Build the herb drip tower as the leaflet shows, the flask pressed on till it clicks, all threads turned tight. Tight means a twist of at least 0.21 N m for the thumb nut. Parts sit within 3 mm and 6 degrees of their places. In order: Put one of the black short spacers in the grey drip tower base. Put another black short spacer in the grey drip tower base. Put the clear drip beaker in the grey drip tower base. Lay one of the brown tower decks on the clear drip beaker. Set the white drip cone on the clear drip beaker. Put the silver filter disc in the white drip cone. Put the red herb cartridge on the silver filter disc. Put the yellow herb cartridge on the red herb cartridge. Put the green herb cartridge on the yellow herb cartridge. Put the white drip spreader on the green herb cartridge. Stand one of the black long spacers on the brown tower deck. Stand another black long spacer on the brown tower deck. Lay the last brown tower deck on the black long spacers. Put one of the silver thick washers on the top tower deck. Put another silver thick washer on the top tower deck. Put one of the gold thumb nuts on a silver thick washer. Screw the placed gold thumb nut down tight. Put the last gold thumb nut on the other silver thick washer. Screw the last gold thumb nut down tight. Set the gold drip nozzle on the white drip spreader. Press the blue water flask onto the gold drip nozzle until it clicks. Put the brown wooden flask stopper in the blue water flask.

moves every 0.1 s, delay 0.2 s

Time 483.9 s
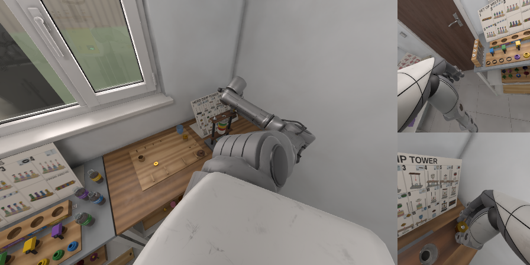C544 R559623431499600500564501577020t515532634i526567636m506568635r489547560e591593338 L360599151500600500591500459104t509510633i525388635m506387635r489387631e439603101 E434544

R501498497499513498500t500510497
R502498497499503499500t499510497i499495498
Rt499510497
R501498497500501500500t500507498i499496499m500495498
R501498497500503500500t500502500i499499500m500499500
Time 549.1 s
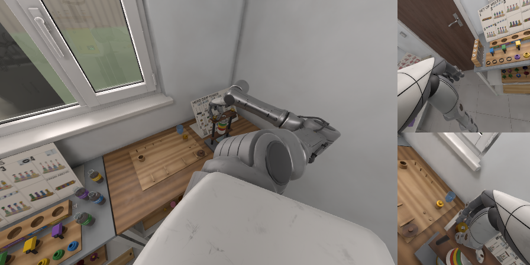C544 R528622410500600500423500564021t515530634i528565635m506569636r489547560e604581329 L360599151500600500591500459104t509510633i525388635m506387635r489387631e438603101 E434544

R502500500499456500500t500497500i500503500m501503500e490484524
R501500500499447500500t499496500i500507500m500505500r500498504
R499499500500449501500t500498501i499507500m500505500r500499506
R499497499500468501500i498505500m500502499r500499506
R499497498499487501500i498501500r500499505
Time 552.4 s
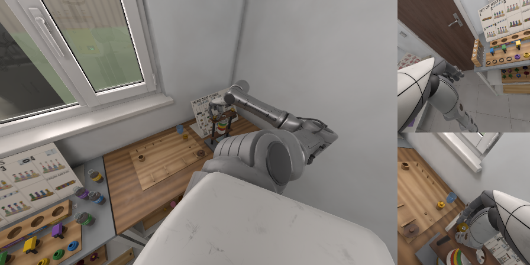C544 R527622410499600500422500562021t515531634i527565635m505571636r489546561e603583329 L360599151500600500591500459104t509510633i525388635m506387635r489387631e438603101 E434544

Rt500497500i499503500m500503500
Rt499493500i500510500m500506499r500499504
Rt499494500i499511499m501504499r500499506
Rt500498500i499508500r500498507
R501499499i499502501r500499506
Ri500499501
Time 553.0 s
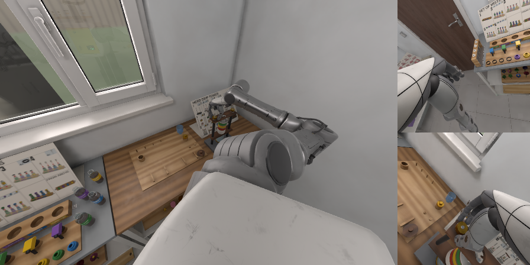C544 R528622410500600500422500563035t514525634i526576635m506576635r489544565e603583328 L360598151500600500591500459104t509510633i525388635m506387635r489387631e438603101 E434544

Rr500500502
Rr500500501
Rr500500501
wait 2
R500499499500488500500i500498500m500498500
R500500499500477500500t500502500
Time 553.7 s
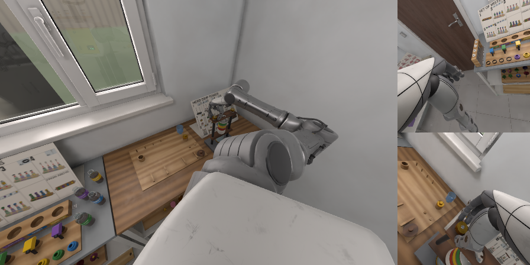C544 R528622410500600500422500562034t514526634i526576636m506576635r489543571e603583328 L360599151500600500591500459104t509510633i525388635m506387635r489387631e438603101 E434544

R501500500500482500500t501513498i499493499m500494498r500500498
R501499500500493500500t500501501i500497500m500498500r500500501
Rt500501501i500495500m500496501r500500501
Rt499496501i500496500
Ri500495500m500495500
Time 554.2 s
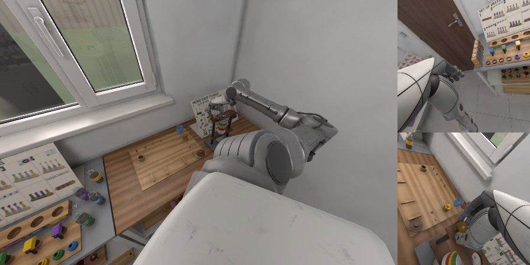C544 R528622410500600500410500544025t515530634i525571635m506572635r489543571e603580331 L360598151500600500591500459104t509510633i525388635m506387635r489387631e438603101 E434544

Rt501507498i500497499m500496498r500500499
Rt502521494i499491497m500491496r500500497
Rt503531489i498486495m500486494r500500497
Rt503532488i497485494m500485493r500500497
R501499499500502500500t503531488i497484494m499484493r500500497
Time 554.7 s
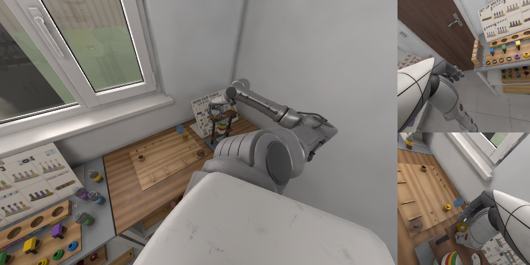C544 R528622410500600500410500544018t516533633i526567635m507568635r489543569e603580331 L360598151500600500591500459104t509510633i525388635m506387635r489387631e438603101 E434544

R501499499500513500500t503530488r500500497
R501499499500525500500t503530488r500500497
R501499499500532500500t503530487r500501497
R501500499500534500500t503530487r500501497e496521491
R501500500500534500500t503531487r500501497
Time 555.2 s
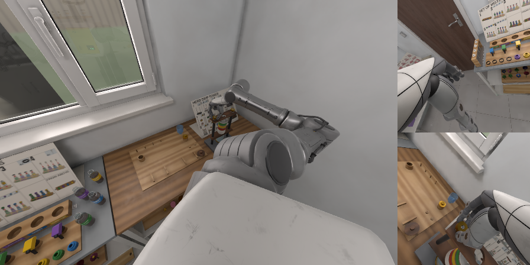C544 R528622410500600500426500567018t516533634i527567635m506568635r489544564e604582328 L360599151500600500591500459104t509510633i525388635m506387635r489387631e438603101 E434544

R501499500501532500500t503530487r500501498
R502499501501521500500t503529488m500482492r500501498
Rt502529488i497488495m500481491r500502499
R504500502500503499500t502529488i497489496
Rt502530488
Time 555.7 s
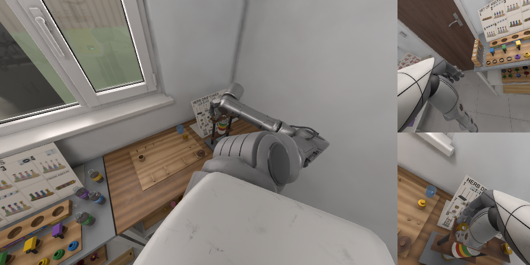C544 R527622410499600500460499592016t516534633i526563634m507570636r489546560e601591327 L360599151500600500591500459104t509510633i525388635m506387635r489387631e439603101 E434544

Rt502530488
Rt502523492i498492497m498485494
Rt500508498i499497499m499495498
R505499501t500499500i500501500m501500500
Rm501500500
Rm500500499
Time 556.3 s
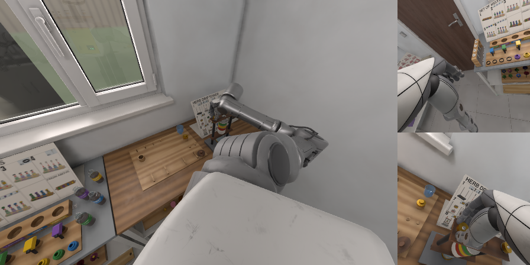C544 R528622410500600500461500592020t516532634i527565635m508572636r489547560e601591327 L360599151500600500591500459104t509510633i525388635m506387635r489387631e439603101 E434544

Rt500500499i499500499m499500499
Rt500498499i499501499m500502499
R502500500t499493500i500507500m500506500r500499503
Ri499509500m499505500r500497506
Rt499496501i499509500m499502500r500497507
